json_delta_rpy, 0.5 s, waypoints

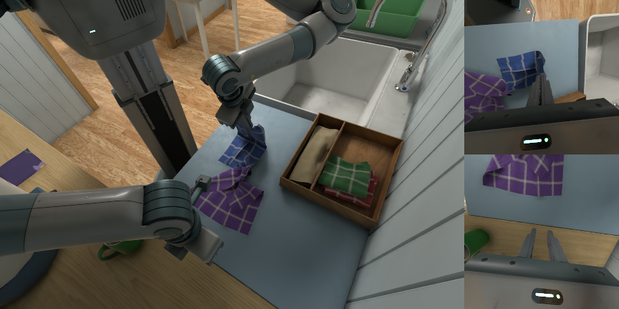R 617 -110 100, 0 0 -100, 92 39 0, 30. L 368 201 114, -12 30 -94, -36 87 33, 2. Base. Camera 802 -78 669, -54 25 -81, 55 83 -11

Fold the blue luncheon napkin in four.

{"right": {"position": {"x": -0.1, "y": -0.3, "z": 0.2}, "rotation": {"roll": 0.0, "pitch": -0.1, "yaw": 0.0}}, "left": {"position": {"x": 22.0, "y": -54.9, "z": -32.1}, "rotation": {"roll": 10.4, "pitch": 4.3, "yaw": 0.4}, "grip": 0.01}}
